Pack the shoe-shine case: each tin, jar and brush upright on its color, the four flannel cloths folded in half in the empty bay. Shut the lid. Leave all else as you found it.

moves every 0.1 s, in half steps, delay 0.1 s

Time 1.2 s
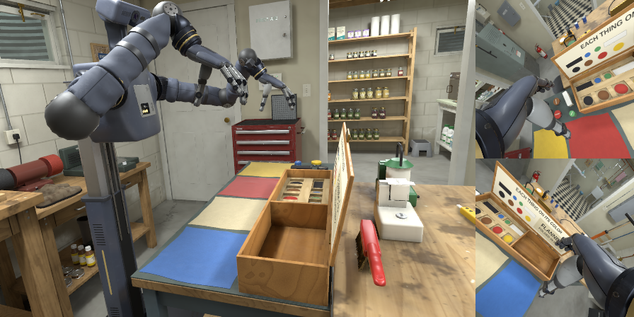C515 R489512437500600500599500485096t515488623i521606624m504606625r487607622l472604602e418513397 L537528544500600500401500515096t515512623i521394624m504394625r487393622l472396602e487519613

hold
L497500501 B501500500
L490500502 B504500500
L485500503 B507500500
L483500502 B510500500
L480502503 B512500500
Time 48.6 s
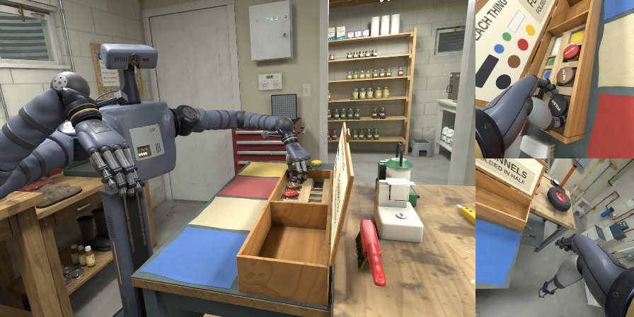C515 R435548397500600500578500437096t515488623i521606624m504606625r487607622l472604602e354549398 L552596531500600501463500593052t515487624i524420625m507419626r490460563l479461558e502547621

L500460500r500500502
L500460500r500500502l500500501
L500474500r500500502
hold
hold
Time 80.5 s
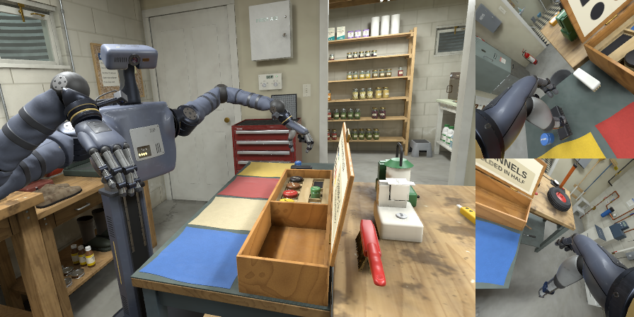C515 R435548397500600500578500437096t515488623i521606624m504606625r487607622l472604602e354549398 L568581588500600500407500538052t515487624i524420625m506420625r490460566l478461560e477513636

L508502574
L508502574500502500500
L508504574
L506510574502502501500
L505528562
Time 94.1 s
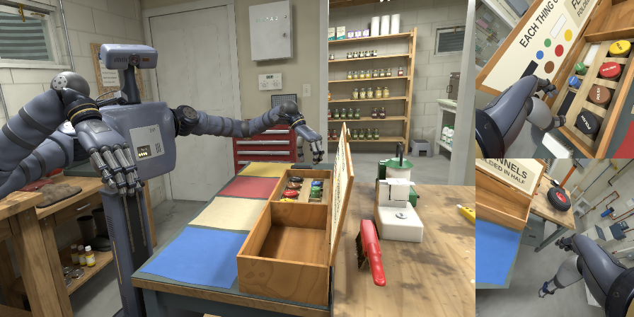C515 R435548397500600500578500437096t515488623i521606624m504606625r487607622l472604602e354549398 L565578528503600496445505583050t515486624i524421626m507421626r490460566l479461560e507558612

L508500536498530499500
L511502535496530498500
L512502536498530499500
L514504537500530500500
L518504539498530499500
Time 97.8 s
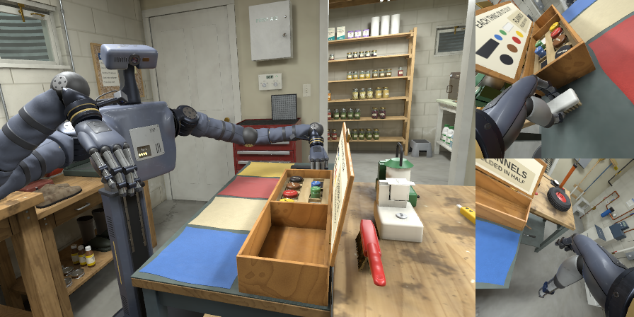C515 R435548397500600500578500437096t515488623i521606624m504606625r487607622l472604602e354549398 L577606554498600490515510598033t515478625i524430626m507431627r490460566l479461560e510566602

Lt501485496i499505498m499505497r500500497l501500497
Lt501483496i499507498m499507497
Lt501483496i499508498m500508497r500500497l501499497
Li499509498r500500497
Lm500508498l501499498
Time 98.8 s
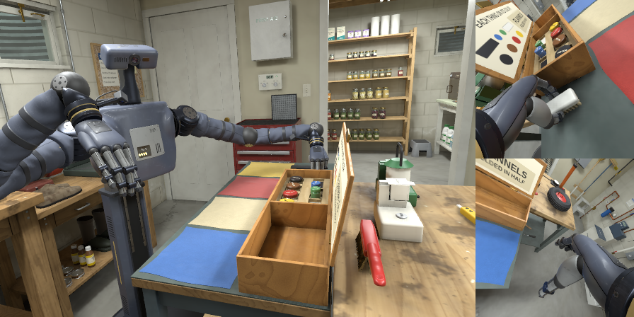C515 R435548397500600500578500437096t515488623i521606624m504606625r487607622l472604602e354549398 L577606554498600490515510598031t515477624i523431625m506431625r490459558l479460553e510566602

L500472500r500499498l500499499
L500456500500498500500e503478511
L500442500e502476510
L499432502500498500500r499499499l500499499e506476506
L498426499498496499500
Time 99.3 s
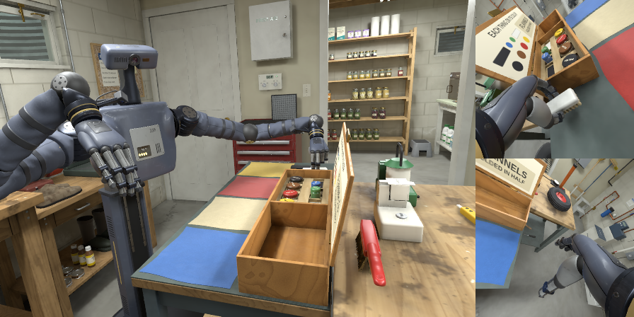C515 R435548397500600500578500437096t515488623i521606624m504606625r487607622l472604602e354549398 L577593555499600490514510599031t515477624i523431625m506431625r490458556l478459552e511561603

L497424496
L495430488499496502500
L490444476499490502500
L485460465500482500500
L481476460500476500500
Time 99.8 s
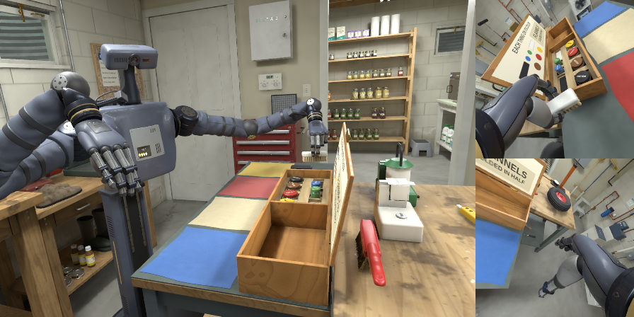C515 R435548397500600500578500437096t515488623i521606624m504606625r487607622l472604602e354549398 L575576550499599490505510599031t515477624i523431625m506431625r490457556l478458551e512557605

L478488456500472500500
L476496448500470500500
L474498443498470499500
L472498442498470499500
L472498442499470502500
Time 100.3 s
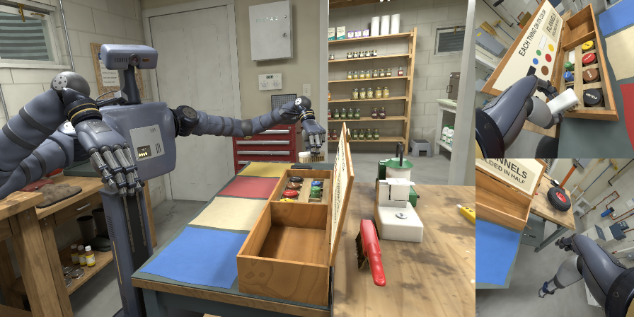C515 R435548397500600500578500437096t515488623i521606624m504606625r487607622l472604602e354549398 L569575537502599490480510598031t515477624i523431625m506431625r490457556l478458551e508558610

L472500442499472502500
L475500441498472499500
L475498441498470499500
L475498441500470500500
L477498442500470500500
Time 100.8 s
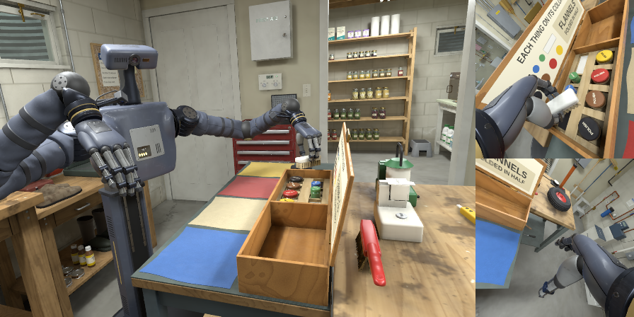C515 R435548397500600500578500437096t515488623i521606624m504606625r487607622l472604602e354549398 L561574519505599491452510587031t515477624i523431625m506431625r490457556l478458551e509560607

L480500439500470500500
L482502436500470500500
L487502432500470500500
L490500429500470500500
L493500428500470500500
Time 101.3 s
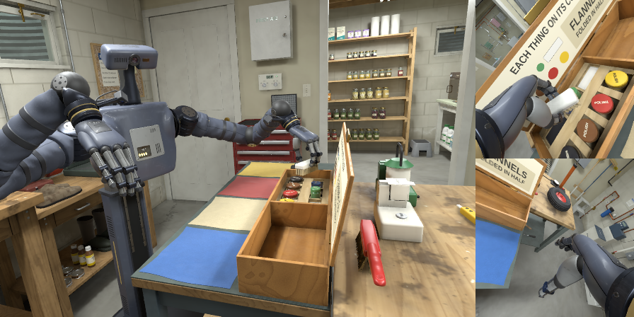C515 R435548397500600500578500437096t515488623i521606624m504606625r487607622l472604602e354549398 L557575501507599493429510569031t515477624i523431625m506431625r490457556l478458551e515565590

L492500430500470500500
L492500430500470500500
L492502430500472500500
L495502434501472498500
L495504438501470498500
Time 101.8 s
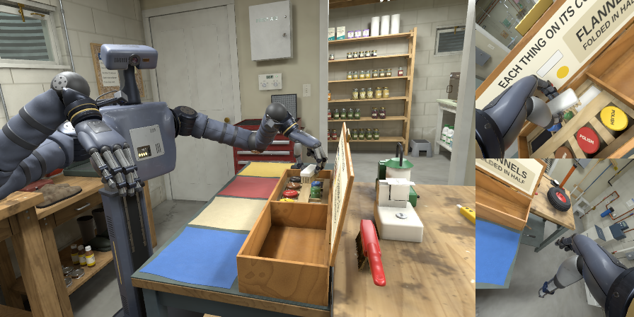C515 R435548397500600500578500437096t515488623i521606624m504606625r487607622l472604602e354549398 L556575482509600495412510547031t515477624i523431625m506431625r490457556l478458551e519568566

L495508445498474499500
L495518450498480499500
L497530462500486500500
L499542481e493510487
L499542493
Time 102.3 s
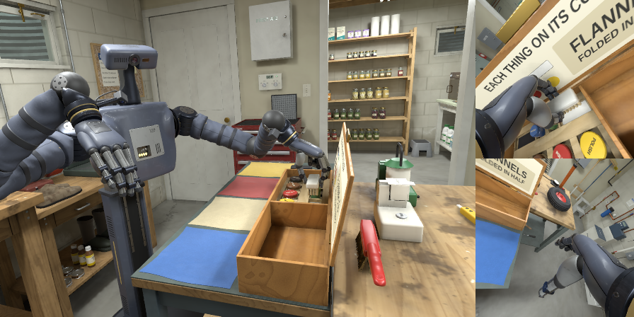C515 R435548397500600500578500437096t515488623i521606624m504606625r487607622l472604602e354549398 L555582470509599497406510531031t515477624i523431625m506431625r490457556l478458551e517569553

L500532500
L499520502
hold
hold
hold
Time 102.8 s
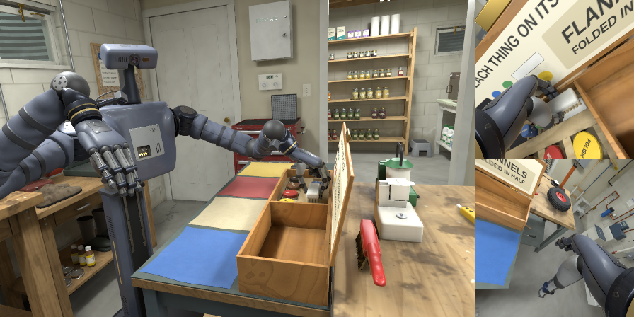C515 R435548397500600500578500437096t515488623i521606624m504606625r487607622l472604602e354549398 L555587470510599496406510531031t515477624i523431625m506431625r490457556l478458551e516571554

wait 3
L500500500
L500502500
L500506500
L500508500
L500508500
L499510502
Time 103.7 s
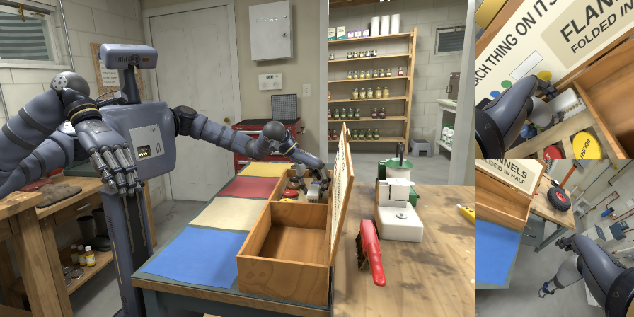C515 R435548397500600500578500437096t515488623i521606624m504606625r487607622l472604602e354549398 L555588470510599496406510532031t515477624i523431625m506431625r490457556l478458551e516572555

L499510502
L500510500
L500510500
L500512500
L502510501501500498500
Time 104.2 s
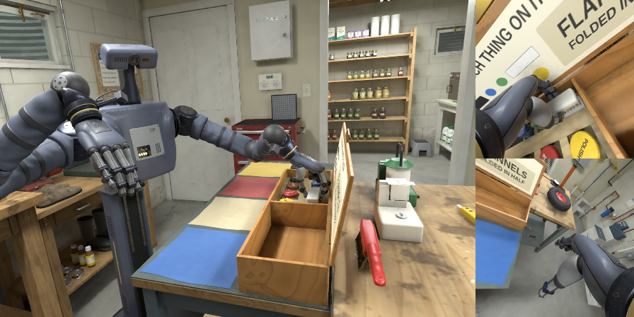C515 R435548397500600500578500437096t515488623i521606624m504606625r487607622l472604602e354549398 L555591470510599496406510532031t515477624i523431625m506431625r490457556l478458551e515573555

L501510503
L499510502
L500508500t501483496i500507499
L500506500
L500504500
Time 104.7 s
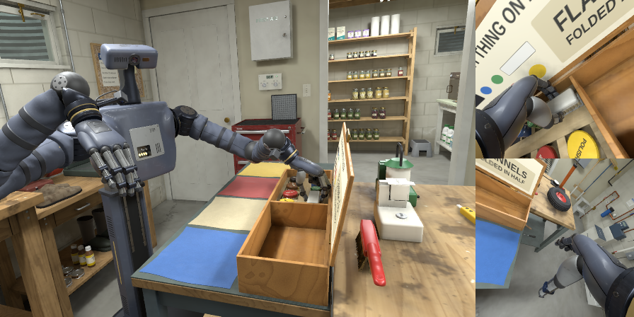C515 R435548397500600500578500437096t515488623i521606624m504606625r487607622l472604602e354549398 L555594470510599497406511532031t515477624i524431625m506431625r490457556l478458551e515575556

L500502500
hold
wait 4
L499502502
hold
L500500500
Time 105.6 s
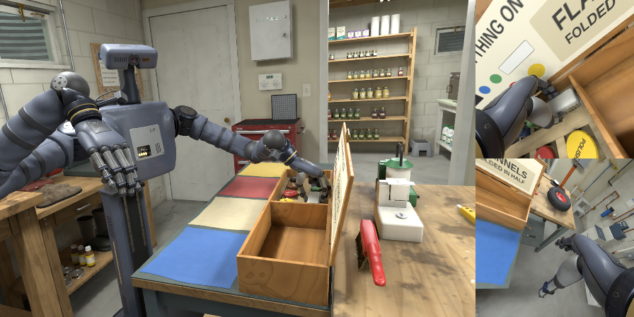C515 R435548397500600500578500437096t515488623i521606624m504606625r487607622l472604602e354549398 L555595470511599497406511532031t515477624i524430625m506430625r490457556l478458551e514575556

hold
Lt501484496m500507498
Lt500492498i499504499m500504499
L497500501t500501500i500499500m500499500
Lt500502500i500498500m500498500
L496500503t500503500i500497500m500497500
Lt500503500i500497500m500497500
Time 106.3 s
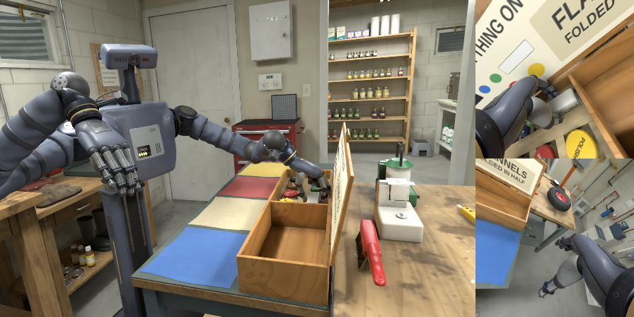C515 R435548397500600500578500437096t515488623i521606624m504606625r487607622l472604602e354549398 L554595471510599497406511532036t515479624i524428626m506428625r490457556l478458551e514575556

L499496502
L500490500i500498500m500498500r500501502l500501502
L500486500r500501504l501503503
L500482500r501503505l501502505
L500478500r500501506l501501503
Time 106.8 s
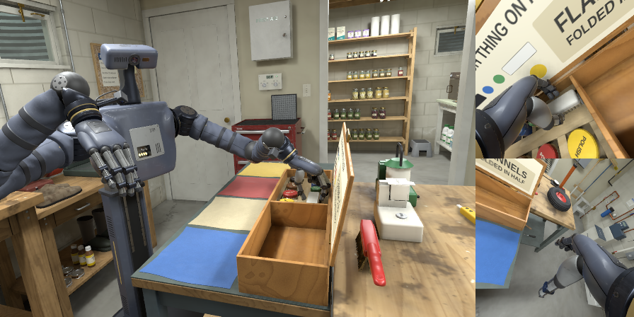C515 R435548397500600500578500437096t515488623i521606624m504606625r487607622l472604602e354549398 L554592471510599497406511532041t515481624i524425626m506425626r490459560l478461554e515574556

L500476500r500500504
L500476500r500499503l500500502
L500484500r500500502
Lr500500502
Ll501500502
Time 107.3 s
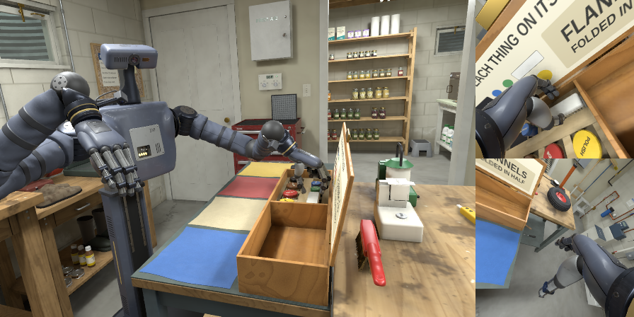C515 R435548397500600500578500437096t515488623i521606624m504606625r487607622l472604602e354549398 L554587471510599497406511532041t515481624i524425626m506425626r490459565l478461558e516572555

Lr500500501
Lt500501500i500499500m500499500
L500496504500502500500t500505500i500495500m500495500l500500501
L498490512500504500500
L496480525500506500500i500497500m500497500
L492472536499510502500
L495470552499512502500e509486555
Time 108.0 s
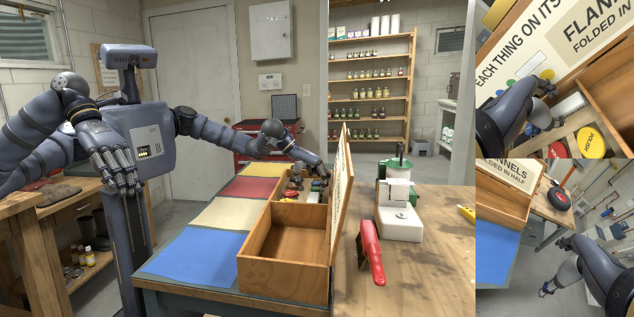C515 R435548397500600500578500437096t515488623i521606624m504606625r487607622l472604602e354549398 L554585473510599497407511534050t515486624i524421626m507421626r490460566l479461559e516572558

L497472564502512501500
L501478566502516501500
L504488561499522502500
L506496560499526502500
L510500566500528500500
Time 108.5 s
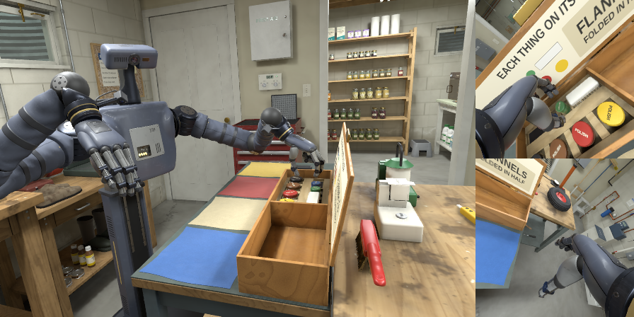C515 R435548397500600500578500437096t515488623i521606624m504606625r487607622l472604602e354549398 L554579491509599495414510550050t515486624i524421626m507421626r490460566l479461559e517568580

L512500575500530500500
L511500576500530500500
L511500576500528500500
L513500577499528502500
L513502577499528502500
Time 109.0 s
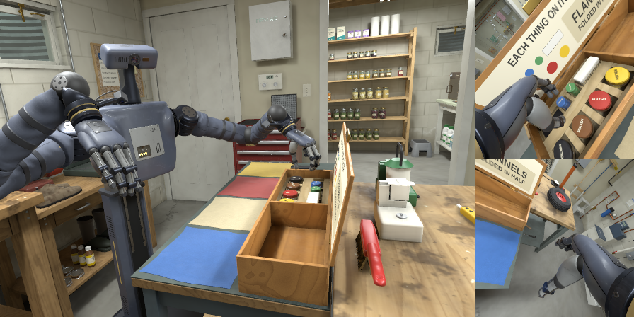C515 R435548397500600500578500437096t515488623i521606624m504606625r487607622l472604602e354549398 L557579511507599493431510572050t515486624i524421626m507421626r490460566l479461559e510562605

L513502577500528500500
L512500579500530500500
L512500579500530500500
L511502576500528500500
L511502576501528503500
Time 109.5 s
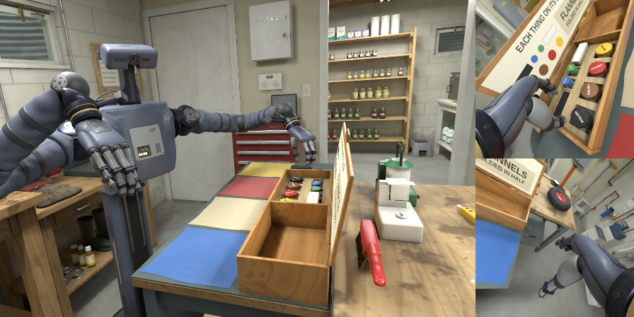C515 R435548397500600500578500437096t515488623i521606624m504606625r487607622l472604602e354549398 L560579533505599491454511588050t515486624i524421626m507421626r490460566l479461559e500546623

L512502575501530503500
L512502575500530500500
L512502575500530500500
L513504573500528500500e492480507
L511508572500526500500e495496504
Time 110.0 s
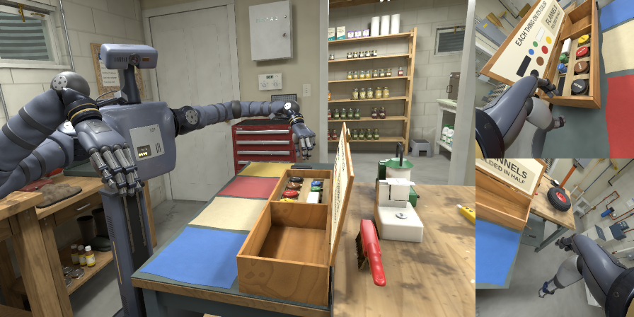C515 R435548397500600500578500437096t515488623i521606624m504606625r487607622l472604602e354549398 L563580552502600490477510597050t515486624i524421626m507421626r490460566l479461559e496534627

L512510575500526500500
L514512576500526500500
L516514576502526501500
L517514575502526501500
L515516574502526501500
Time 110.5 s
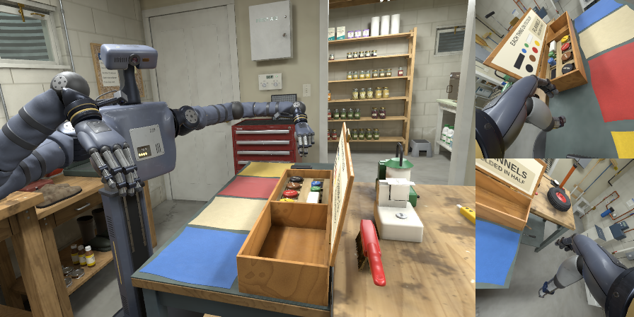C515 R435548397500600500578500437096t515488623i521606624m504606625r487607622l472604602e354549398 L568582574500599489504511599050t515486624i524421626m507421626r490460566l479461559e498540626

L515516574502528501500
L515516574502528501500
L512522566504526502500
L511528556504524502500
L509534539502516501500
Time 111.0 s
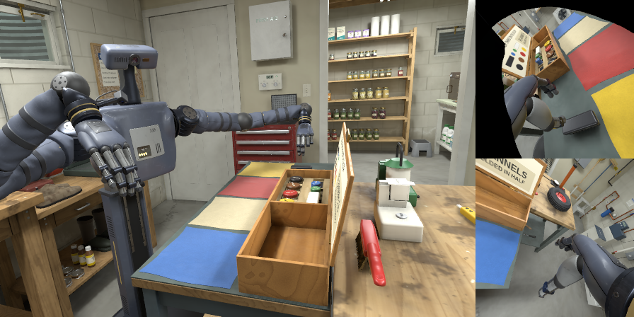C515 R435548397500600500578500437096t515488623i521606624m504606625r487607622l472604602e354549398 L572587594497599489528511595050t515486624i524421626m507421626r490460566l479461559e508550612

L505544521
L502542510504502500500
L500532504
L499520502
hold
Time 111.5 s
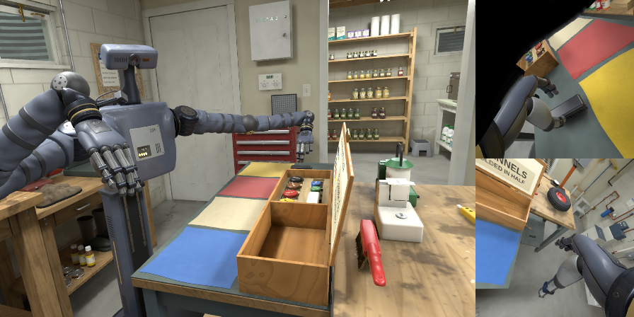C515 R435548397500600500578500437096t515488623i521606624m504606625r487607622l472604602e354549398 L572597599496599490533511594050t515486624i524421626m507421626r490460566l479461559e511552608

hold
hold
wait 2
L500504500
L500510500
L498518499
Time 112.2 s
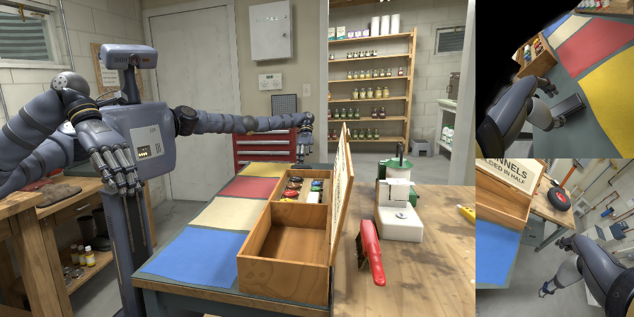C515 R435548397500600500578500437096t515488623i521606624m504606625r487607622l472604602e354549398 L572598599496599490533510594050t515486624i524421626m507421626r490460566l479461559e511553608

L498524499
L498526499500498500500
L500526500
L500520500
L499512497
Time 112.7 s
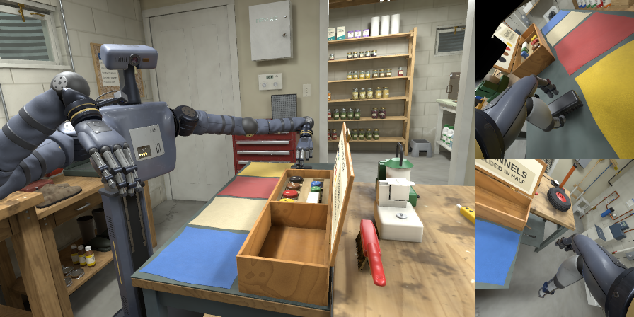C515 R435548397500600500578500437096t515488623i521606624m504606625r487607622l472604602e354549398 L572604599496599490532510594050t515486624i524421626m507421626r490460566l479461559e510555608

hold
L500502500
hold
hold
Lt500495501i500504500m500505500
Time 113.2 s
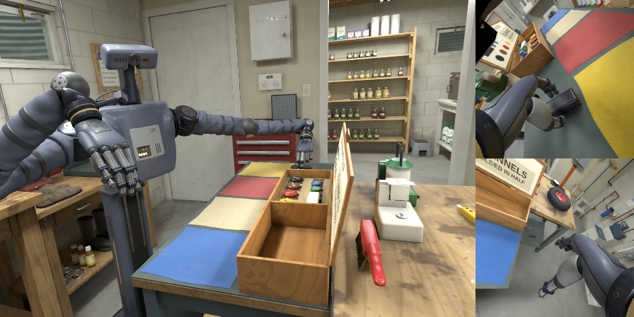C515 R435548397500600500578500437096t515488623i521606624m504606625r487607622l472604602e354549398 L572606598497599490532510594050t515486624i524421626m507421626r490460566l479461559e511555607

Lt500487501i500512500m500512500
Lt500487500i500512500m500513500
Lt500495500i500505500m500505500
Lt501494498i499502499m500503498
Lt501487496i499505498m499505497r500500497l500500498
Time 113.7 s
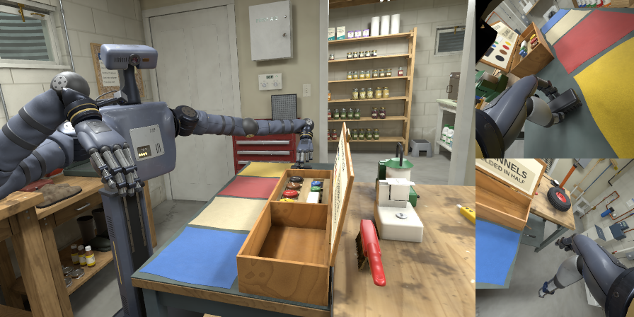C515 R435548397500600500578500437096t515488623i521606624m504606625r487607622l472604602e354549398 L572606598497599490532510594033t515478625i524430626m507430626r490460566l479461559e511555607

Lt502481495i499508498m499508497l501500497
Lt501483496r500500497
Lt501483496i499509498r500500497l501499497
Lm500508497r500500497
Ll500500498
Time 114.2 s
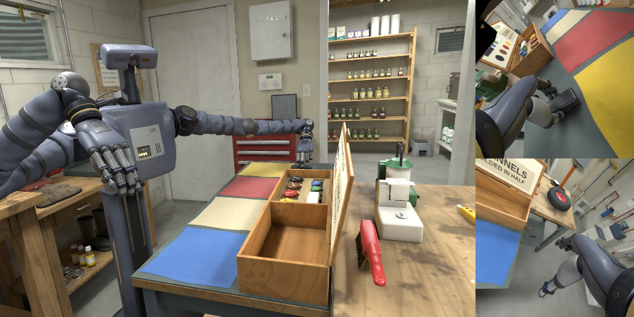C515 R435548397500600500578500437096t515488623i521606624m504606625r487607622l472604602e354549398 L572606598497599490532510594031t515476624i523430625m506430625r490460561l479460555e511555607

Lr500500497l500500498
hold
Lm500508498r500499497l500499498e500490504
hold
Le500490504
L500498500r499499499l500499499
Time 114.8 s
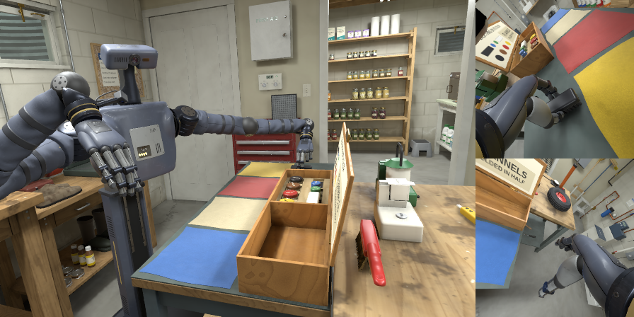C515 R435548397500600500578500437096t515488623i521606624m504606625r487607622l472604602e354549398 L572606598496599491532510594031t515476624i523430625m507430625r490459557l478459552e511554608

L500490500
L498482499498498499500
L498466499498496499500r500499499e489482524
L499452497500496500500
L499448488500490500500
